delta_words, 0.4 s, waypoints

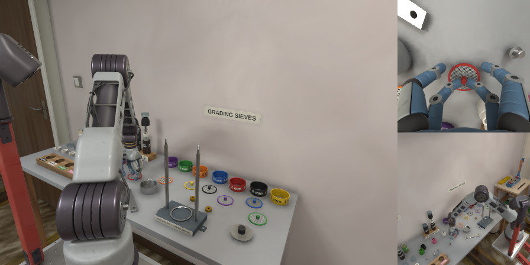R -318 574 1014, 0 100 0, -87 0 49, 65, tips 18 -41 147, 18 41 146, -18 11 147, -18 -12 147. Base. Camera 599, 1 32 95, 100 -3 0

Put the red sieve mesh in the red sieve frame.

R right 22 up 44 near 3 tipaway 0 open 1t500501500i500500500m500487495r500514495 B500500500
